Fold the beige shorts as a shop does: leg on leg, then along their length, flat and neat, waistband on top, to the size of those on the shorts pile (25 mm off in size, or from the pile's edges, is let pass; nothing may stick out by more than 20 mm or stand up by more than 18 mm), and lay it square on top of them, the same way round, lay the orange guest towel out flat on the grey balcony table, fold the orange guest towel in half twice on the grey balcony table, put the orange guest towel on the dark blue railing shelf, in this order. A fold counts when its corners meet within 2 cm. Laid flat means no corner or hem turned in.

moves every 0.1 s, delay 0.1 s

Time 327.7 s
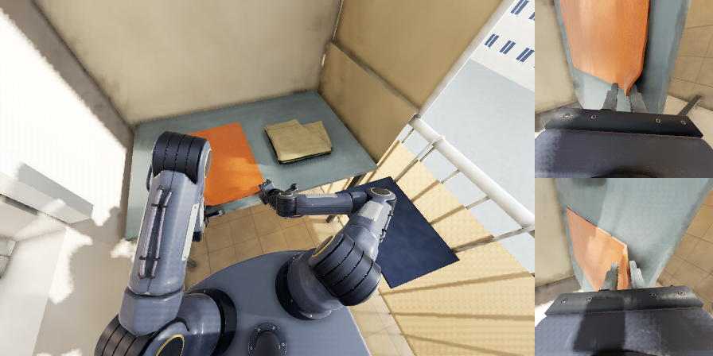C555 R490684368462564567544576452020e590647330 L428684351484564575513577437020e456571316

R502499492 L503500487
R502499490499500499500 L504500486499500499503
R503498489498500499500 L505498485498500499500
R503497489498500499500 L504497486498500499504e505494496
R502495490498500499500 L503496488497500499500
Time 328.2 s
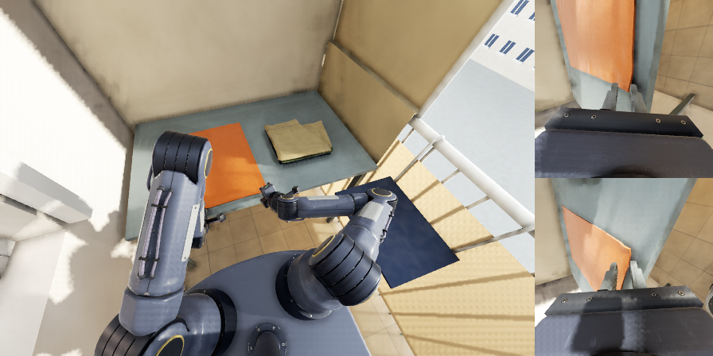C555 R491684364463566565545574450023e591647329 L429684345485566574514575436021e456570315

R502494492498500499500 L502495490497500500500
R501495494498500499500 L501495492498500500500
R501496495498500499500 L501496495
hold
hold
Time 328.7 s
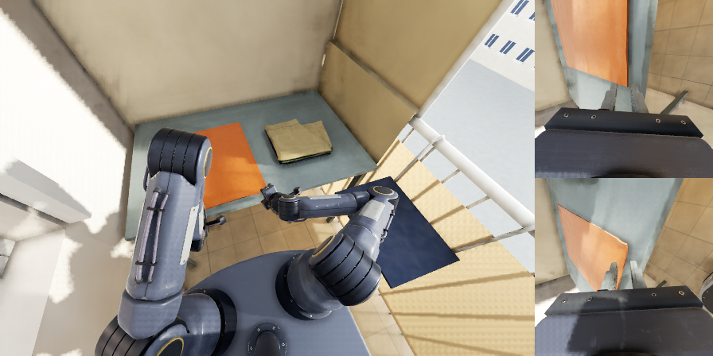C555 R492682360464569563546572447023e591645330 L431682340485569571514572432024e457566312

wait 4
R499499500
hold
hold
hold
R499495499500499498504 L500495499499499500503
